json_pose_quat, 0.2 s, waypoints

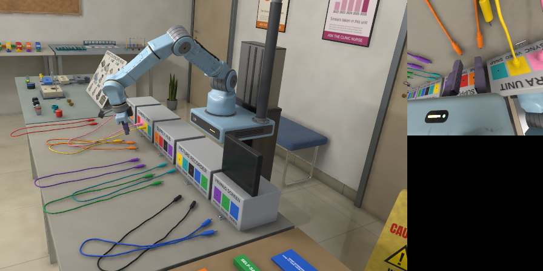R 587 83 75, -24 9 -97, -37 -93 0, 24. Base. Camera 1022 1462 630, -48 -80 -37, -87 49 7
{"arm": {"position": [0.587, 0.083, 0.075], "rotation": [0.023, -0.974, 0.187, 0.127], "gripper": 0.024}, "base": [0.000, 0.000, 0.000]}

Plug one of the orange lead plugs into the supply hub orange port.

{"arm": {"position": [0.594, 0.110, 0.072], "rotation": [0.024, -0.974, 0.189, 0.126]}}
